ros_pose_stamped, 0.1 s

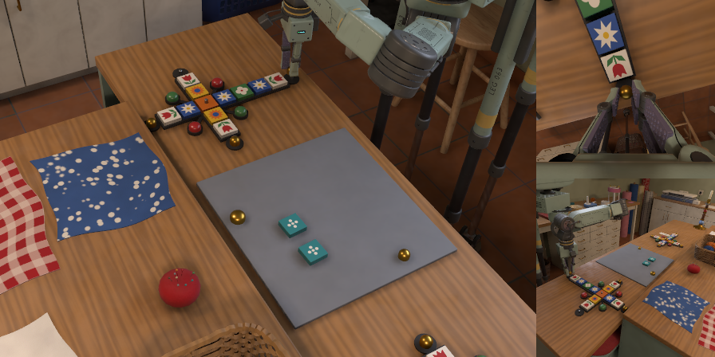R 424 -219 44, 0 0 -100, -55 -83 0, 19. Camera 1446 625 1054, -52 -45 -73, -70 72 5
pose: {position: {x: 0.4243, y: -0.2187, z: 0.0437}, orientation: {x: -0.957, y: 0.289, z: -0.002, w: 0.000}}
gripper: {position: 0.0193}

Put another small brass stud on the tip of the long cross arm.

pose: {position: {x: 0.4238, y: -0.2177, z: 0.0402}, orientation: {x: -0.957, y: 0.289, z: -0.002, w: 0.000}}
gripper: {position: 0.0000}
